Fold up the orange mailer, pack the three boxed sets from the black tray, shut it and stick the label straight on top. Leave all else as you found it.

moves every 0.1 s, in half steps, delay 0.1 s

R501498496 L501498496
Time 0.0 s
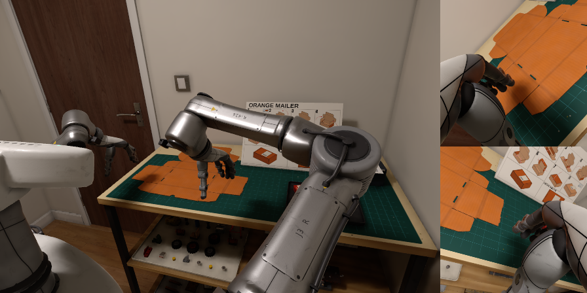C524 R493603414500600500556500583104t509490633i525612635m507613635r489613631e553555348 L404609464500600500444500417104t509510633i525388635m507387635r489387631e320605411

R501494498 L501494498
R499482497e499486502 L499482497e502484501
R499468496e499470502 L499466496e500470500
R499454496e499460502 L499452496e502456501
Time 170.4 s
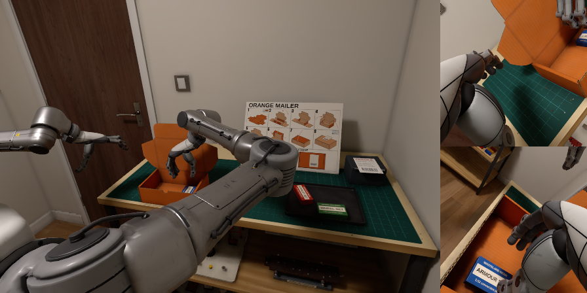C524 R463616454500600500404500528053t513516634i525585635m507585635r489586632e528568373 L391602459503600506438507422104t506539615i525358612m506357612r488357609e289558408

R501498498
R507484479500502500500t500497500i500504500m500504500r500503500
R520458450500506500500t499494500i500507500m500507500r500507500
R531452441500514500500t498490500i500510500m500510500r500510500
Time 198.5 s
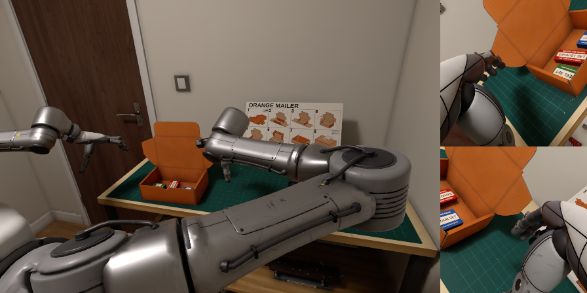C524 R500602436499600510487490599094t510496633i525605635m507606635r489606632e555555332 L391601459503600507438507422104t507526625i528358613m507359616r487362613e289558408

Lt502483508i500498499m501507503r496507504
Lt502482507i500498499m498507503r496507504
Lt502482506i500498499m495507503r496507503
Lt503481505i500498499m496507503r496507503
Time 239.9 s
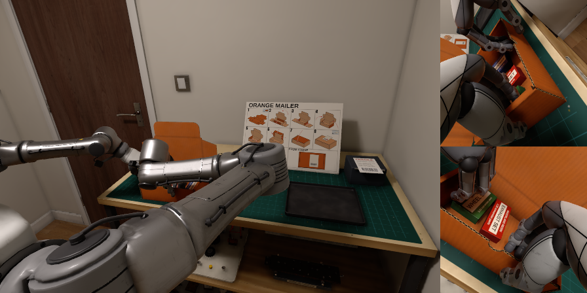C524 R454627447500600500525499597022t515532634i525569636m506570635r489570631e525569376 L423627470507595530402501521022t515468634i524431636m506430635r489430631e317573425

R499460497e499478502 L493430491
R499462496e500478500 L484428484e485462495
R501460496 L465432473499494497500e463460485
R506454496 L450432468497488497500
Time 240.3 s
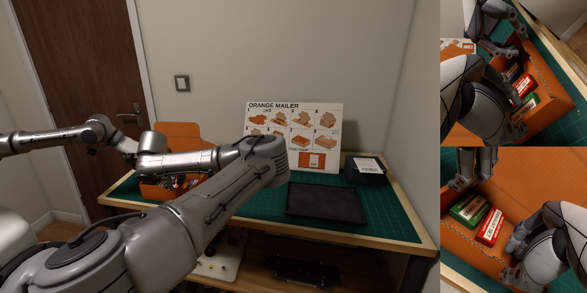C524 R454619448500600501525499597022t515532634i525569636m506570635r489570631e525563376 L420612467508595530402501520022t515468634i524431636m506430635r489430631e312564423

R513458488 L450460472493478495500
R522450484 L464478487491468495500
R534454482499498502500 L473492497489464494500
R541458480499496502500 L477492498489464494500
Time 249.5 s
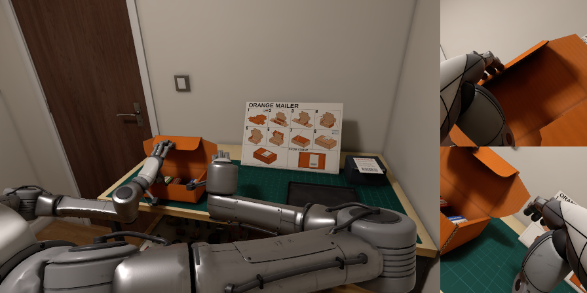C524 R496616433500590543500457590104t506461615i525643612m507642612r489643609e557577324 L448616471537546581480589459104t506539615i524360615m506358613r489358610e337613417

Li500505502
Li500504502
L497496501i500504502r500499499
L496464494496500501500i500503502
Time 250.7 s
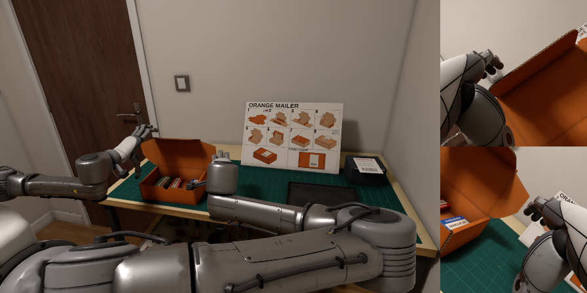C524 R496616433500590543500457590104t506461615i525643612m507642612r489643609e557577324 L427600463531572562468569435104t506539615i525358612m507357612r489357608e315594420

L398522477471504515500e399446463
L401536487474504514500e404450454
L405546499475504512500e410452449
L409554506477506511500e417456446
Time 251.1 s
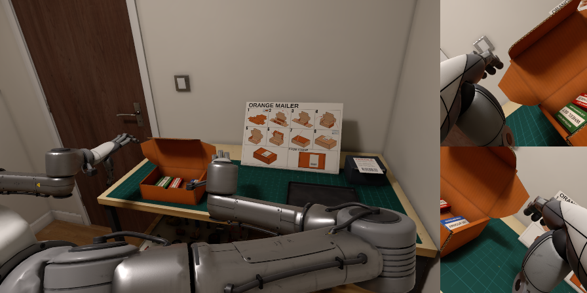C524 R496616433500590543500457590104t506461615i525643612m507642612r489643609e557577324 L405608459524586545459551424104t506539615i525358612m507357612r489357608e294583410

L416554509482506511500e431462448
L447534505489504507500
L480512502
L498500499
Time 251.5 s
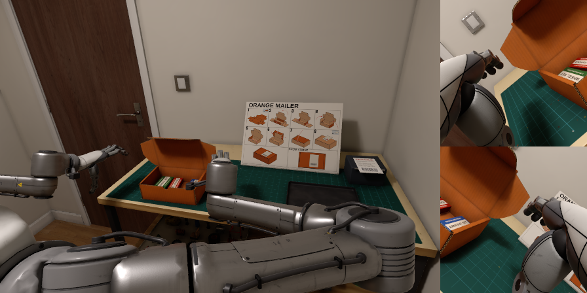C524 R496616433500590543500457590104t506461615i525643612m507642612r489643609e557577324 L394616460521591537455543422104t506539615i525358612m507357612r489357608e284578403

hold
hold
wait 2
L501498496
hold
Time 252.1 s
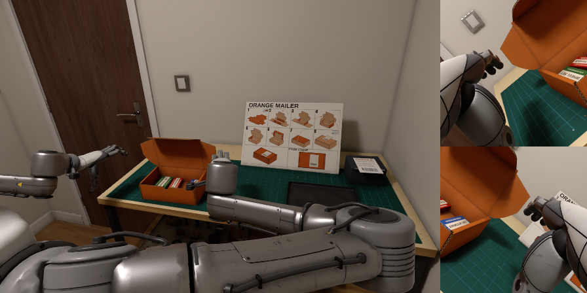C524 R496616434500590543500457590104t506461615i525643612m507642612r489643609e557577324 L394616460521591537455542422104t506539615i525358612m507357612r489357608e284578403

L501498498
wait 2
R510506539e493502527 L511506540
R520516583 L524516583
R525522604 L531522604
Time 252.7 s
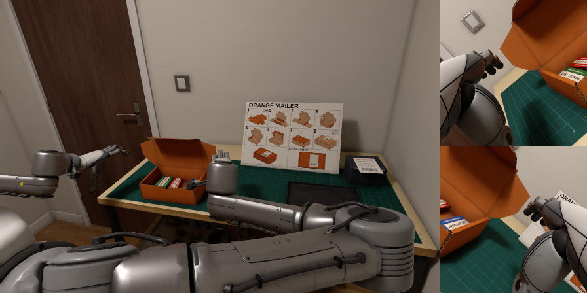C524 R497616439500590543500457590104t506461615i525643612m507642612r489643609e556578329 L395616466521591537455542422104t506539615i525358612m507357612r489357608e289580406

R525520604 L531520604
R523516599 L529516599e555518538
R517514591503502499500 L529514588e557514537
R492510559 L535510550
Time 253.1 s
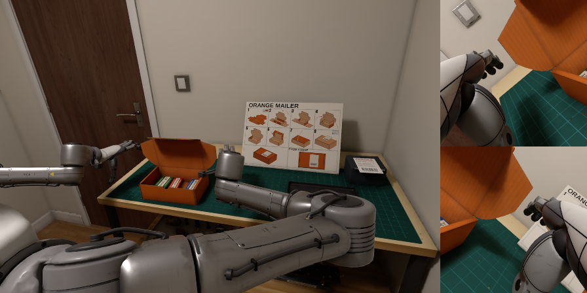C524 R503622461500591542500458591104t506461615i525643612m507642612r489643609e549582343 L402621488521591536454542421104t506539615i525358612m507357612r489357608e300583414

R469502521 L540504507
R467498493 L529500478503502499500
R476500479e497506503 L511498468
R478504471 L504502465501500498500
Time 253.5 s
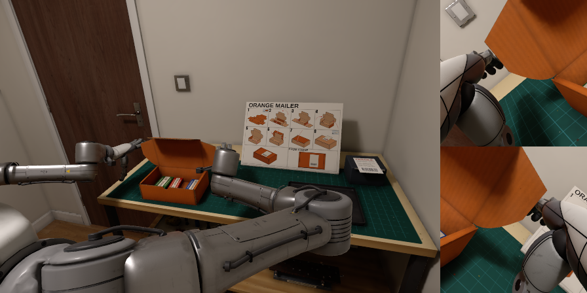C524 R498623465500591542501458591104t506461615i525643612m507642612r489643609e547584346 L409623490521591536454542422104t506539615i525358612m507357612r489357608e304586416

R477504469500502500500 L502504465500498500500
R473506469500506500500 L508508458500494500500
R464508469498508499500 L516508455499492502500
R455508472499512497500i502499500 L525508454499488502500i502500500
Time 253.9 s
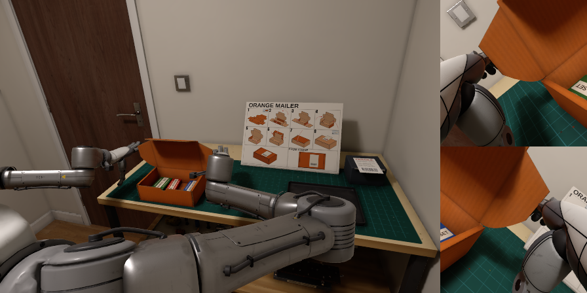C524 R494624459500590543505457590104t506461615i523643612m507642612r489643609e547587344 L409624482522590537458543420104t506539615i523357612m507357612r489357608e303589414

R450508478498516495500i503499500 L528508455501482504500
R448508486498522495500 L535508461501476504500i502500500e557526524
R448506490497528497500e454524558 L540506465499472504500
R446502496497528497500e448520564 L545502469499472504500
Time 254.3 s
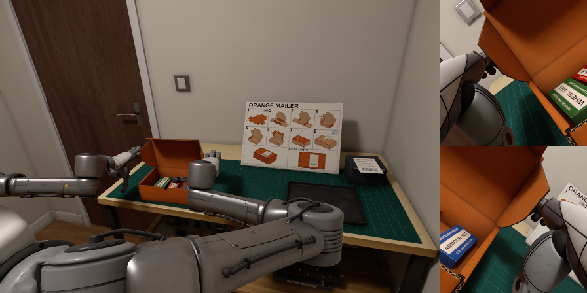C524 R484625455507590542517457589104t506461615i525642611m507642612r489643609e541594352 L415625474516590540470543415104t506539615i525357612m507357612r489357608e313595418

R451498502499526497500e444518563 L545500473499474504500i501501500
R468500501499516497500 L531500483501484504500
R485498499
hold
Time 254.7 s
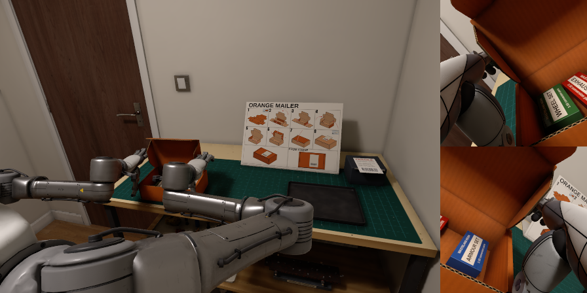C524 R477626455513590541531457585104t506461615i525642611m507642612r489643609e534596360 L422626470509590542483543411104t506539615i525358611m507357612r489357608e324599421

R499498497499500497500
hold
R503498499t500501501i501498502m500499502r500498502 L498498499t500499500i501501502m500502502r500502502
R522498493t501505503i500495505m500495505r500494505 L477498505t500496502i501505505m500506505r500505505
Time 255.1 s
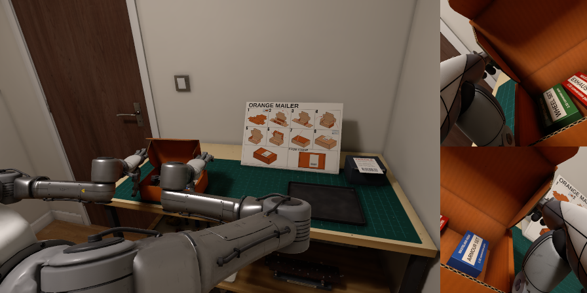C524 R477626455514591540531458585104t506461615i525642611m507642612r489643609e534596360 L422626470509591542483542411104t506539615i525358611m507357612r489357608e324599421

R546498484t501508507i500492508m500492508r500491508 L452498511t501493505i500508508m500509508r500509508
R564494476t501511510i500490510m500489510r500490509 L435494511500500500500t500493508i500511510m500511510r500511510
R569490471t501512509i500489510m500489510r500489510e547478444 L426490510t501489509i500511510m500511510r500511510e429476478
R568482475501496509500t501511506i500488509m500489509r500489509e549470439 L430482514496504492500t501488507i500511509m500511509r500511509e424468474
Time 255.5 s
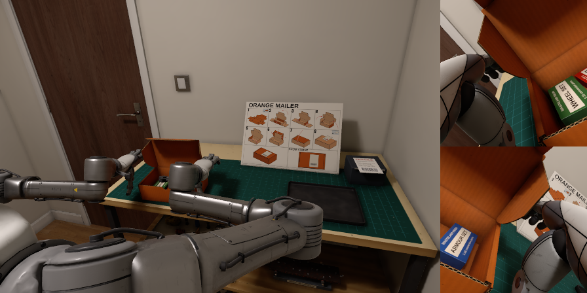C524 R487625452514591540530458585104t507471624i525633621m507633622r489633618e542593351 L411625472509591541482542411104t506532622i525367621m507367622r489367618e312596417

R561476483502494518500t501509504i500488509m500489508r500488508e548470436 L437476516491506484500t502487505i500511508m500511508r500511508e424468469
R543476498502492526500t501506502i500488507m500489507r500489507 L462476518488508475500i500512507m500511507r500511507e442478471
R525478513501490532500i500489507m500488506r500489506 L488480523487510470500t501496502i500512507m500512507r500511507e462482481
R516482520503488535500t500502500i500489505m500488504r500489504 L499482527485512469500t500499500i500511505m500512504r500511505e474490484
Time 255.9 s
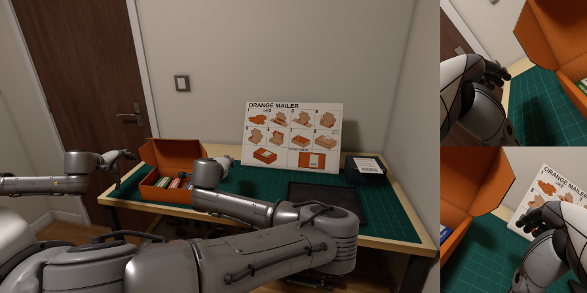C524 R497621450499591541532461587104t508482630i525619631m507619632r489619628e550588339 L401621476523591534483539409104t508517630i525381631m506381632r489380628e299590411

R512484521505488535500t500503501i500489503m500488502r500488502 L500482525485512469500t500498501i500511503m500512502r500512503e477494486
R512482521505490535500t501506504i500488502m500489501r500490501 L500480523486512468500t501494503i500511501m500511500r500512501e481496487
R512482521505490535500t501508504i500493499m500490500r500490500 L500482523486510468500t501493504i500509501m500511500r500511500e485500488
R511482523505488535500t501510503m500494500r500494500 L502484524486510468500t501491503i500506500m500505500r500510500e492500493
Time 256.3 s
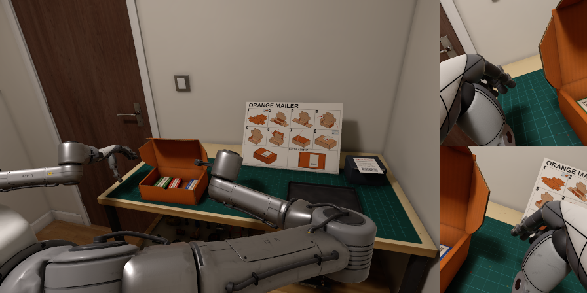C524 R499617455472587542534468589102t508486631i525603637m507605635r489605631e552587335 L402617481545587521483532407102t508514631i525396635m506396635r489395632e294589408

R511484523505488535500t502511502i500496499m500495500r500495500 L504484525486512468500t501490502i500506500m500505500r500504500
R511484523503488535500t502510501i500498500m500496501r500496500 L504482525486512468500t502489501m500503500r500503500
R509484522503490535500t502510500i500496500m500497500 L502484524486510468500t502490500i500503500
R509484522505490535500t500504501 L502484524486510468500t500498500i500502500m500501500
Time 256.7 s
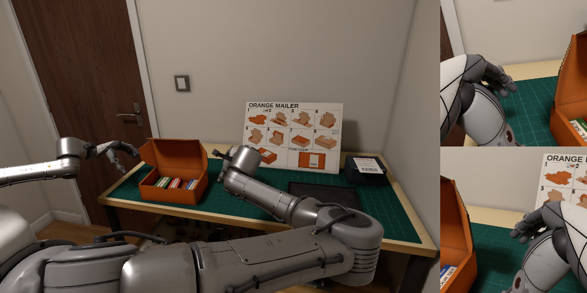C524 R500614460447575540533475591083t510499634i525599636m507598636r489598631e553585335 L404614486566575507482525405083t510502634i525402635m506402635r489402632e293587408

R507486522505488535500t500517501i499488500m500493499 L504486525486512468500t500489501i500508500m500505500
R507486522503488535500t500501500i500499500m500499500 L505486523485512469500t500498500i500501500m500501500
R505486521503490533500i500502500m500501500 L507486522485512469500t500496500i500501500m500501500
R504486520502492530500t499496499i500503500m500502500e487394550 L507486517486510472500i500496500m500498500
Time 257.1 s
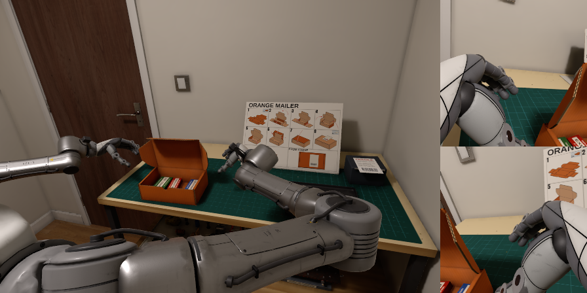C524 R501610465426558535530481593068t512509635i524592636m507594635r489597631e552575339 L406610491581558493478519404072t511494634i525407635m506405635r489403632e294580411

R509488518503494527500t500498499i500503500m500502500 L507488517488506475500
R514484515502494524500e484442533 L502488520489504477500e548398538
R509486518501490528500e468462556 L500484523488506475500e556432534
R505492517501490528500e465478558 L505486517487510476500e549470530
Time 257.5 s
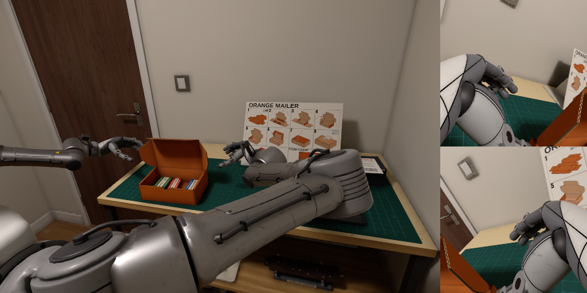C524 R502607469414541532529485595075t511505634i524597636m507597635r489597631e548560349 L407607496590540484477515404075t511494634i525404635m506404635r489403632e302561418

R500492511502494518500 L502496507492508487500
hold
R496498494 L500498494
hold
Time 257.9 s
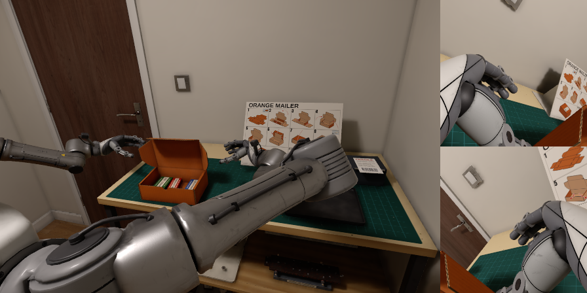C524 R502606472409530529526487596076t511505634i524597636m507597635r489597631e546559352 L408606497593531478473513404075t511494634i525404635m506403635r489403632e305560419

hold
hold
R499502497 L503500499
hold
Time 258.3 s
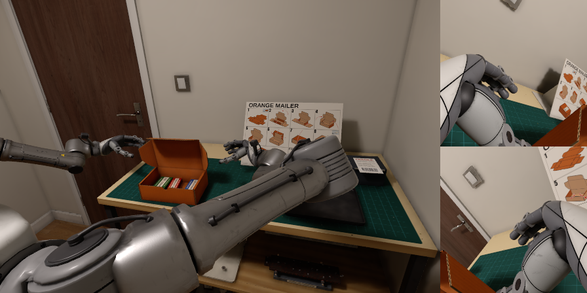C524 R502606471409531529527487596076t511505634i524597636m507597635r489597631e546559352 L408606497593531478474513404075t511494634i525404635m506403635r489403632e305560419

L501500496
hold
hold
R485498501 L532494505
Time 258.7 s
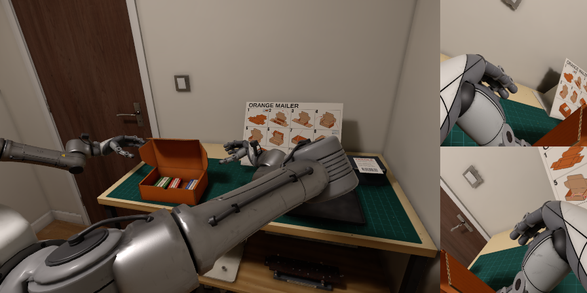C524 R502606471409531529527487596076t511505634i524597636m507597635r489597631e546559352 L408606497593531479474513404075t511494634i525404635m506403635r489403632e305561420

R471498505500498500500 L564492512501498498500
R466498507 L574492511503498499500
R466498507503498499500 L564496505
R465498505 L550494496
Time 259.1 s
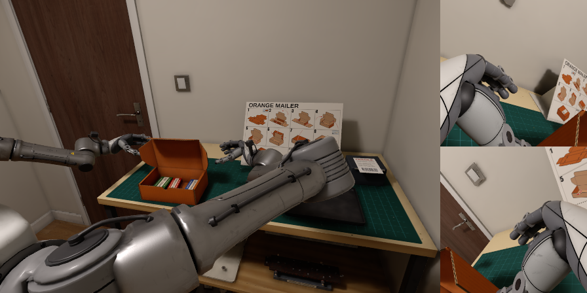C524 R497606473409531528525487596076t511505634i524597636m507597635r489597631e545561354 L420605500593530479474514404075t511494634i525404635m506403635r489403632e313565424

R467496503 L535496491e521514507
R478498501 L518496491500498500500e514508507
R492498499
hold
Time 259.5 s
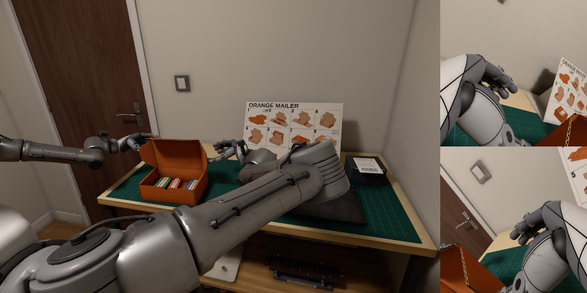C524 R491606474409531528525487596076t511505634i524597636m507597635r489597631e544562355 L426605499593530480475513404075t511494634i525404635m506403635r489403632e315566424

hold
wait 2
R499496496 L499498496
L499496496
hold
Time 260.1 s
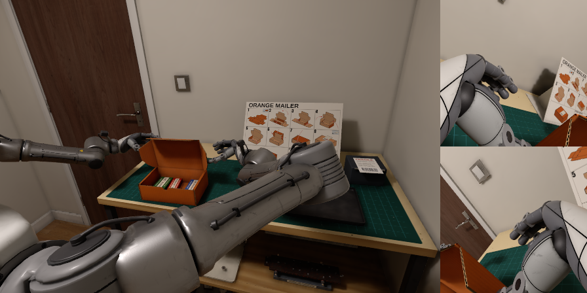C524 R492606474409531528525487596076t511505634i524597636m507597635r489597631e544562355 L426605499593531480475513404075t511494634i525404635m506403635r489403632e315566424

L499496496
hold
L499498496
R495498496t501505500i500498500m500496500r500496500
R491498497t501506500i500496500m500495500r500494500
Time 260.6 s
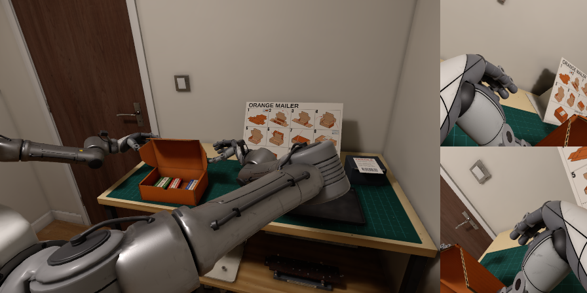C524 R491606474409531528525486596075t511506634i524597636m507596635r489597631e544562355 L426604499593531480475513404075t511494634i525404635m506403635r489403632e315566424

R485498499497500501500t501506500m500495500
R481498500496500501500t501505500i500496500m500495500r500495500
R477498500496500501500t501505500i500496500m500495500r500495500e491496514
R477498498495500502500i500496500m500495500r500495500e488494515
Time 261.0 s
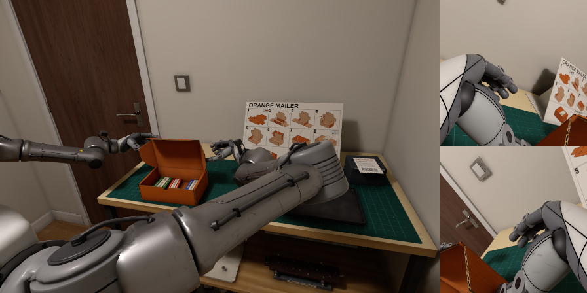C524 R488606474409531527525489596061t512513634i524591636m507590635r489589631e544562356 L426604499593531480475513404075t511494634i525404635m506403635r489403632e315566424

R477498498495500502500t501504500i500496500m500495500r500495500
R477500500494500500500t501504501i500496500m500495500r500495500
R476492502496500501500i500495500m500495500r500495500
R477498498496500501500t500503500i500495500m500495500r500495500
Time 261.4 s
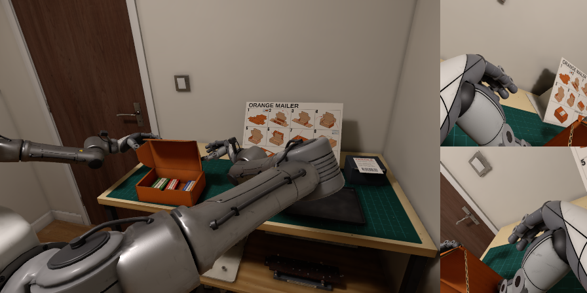C524 R483606475408531526525493597051t513518634i524586636m507583635r489583631e543561357 L426604499593531480475513404075t511494634i525404635m506403635r489403632e315567424

R477500498496500501500t501504500i500495500m500495500r500495500
R475498500494500500500t501504500i500495500m500495500r500495500
R474498502495502502500i500495500m500495500r500495500
R474498502495502502500t501503500i500494500m500495500r500496500
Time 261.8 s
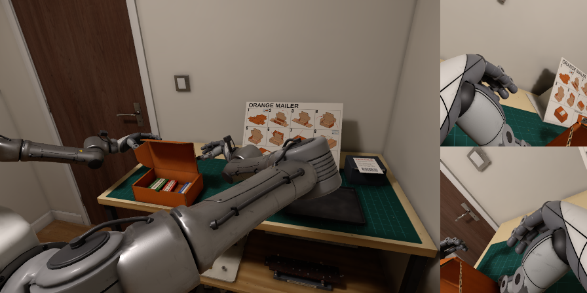C524 R479606475408531525525497597040t514522634i524580636m507577635r489577631e542562358 L426604499593531480475514404075t511495634i525404635m506403635r489403632e315566424

R476498502496500501500t501504500i500494500m500495500r500496500
R480496504496500501500t501504500i500494500m500495500r500496500
R483498505495500502500t501504500i500494500m500495500r500496500
R483498505495500502500t501504500i500494500m500495500r500496500
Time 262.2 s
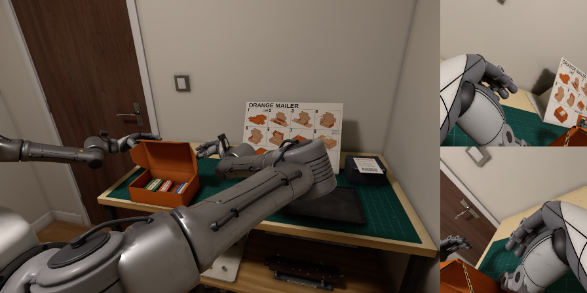C524 R475606477408531523525502597029t515527634i524573636m507571635r489572631e540562360 L426605499593531480475513404075t511495634i525404635m506403635r489403632e315567424

R483496505496500501500t501504500i500494500m500495500r500496500
R486498504t501504500i500494500m500495500r500496500
R490498503t501504500i500494500m500495500r500496500
R490500503t501504500i500494500m500495500r500496500
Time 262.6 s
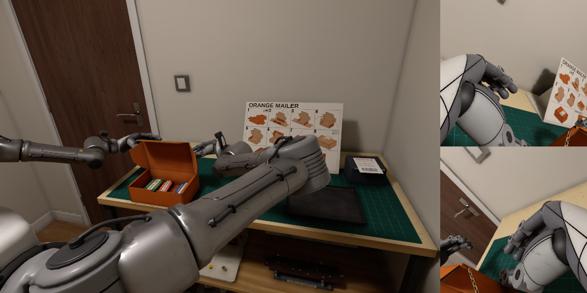C524 R472606478408531522525504597018t515531634i524565636m507565635r489567631e539562362 L426605499593531480475513404075t511495634i525404635m506403635r489403632e315567424

R490500505t501504500i500494499m500495500r500496500
R490500505t501504500i500494499m500495500r500496500
R493498502t501504500i500494500m500495500r500496500
Rt501504500m500495500r500496500
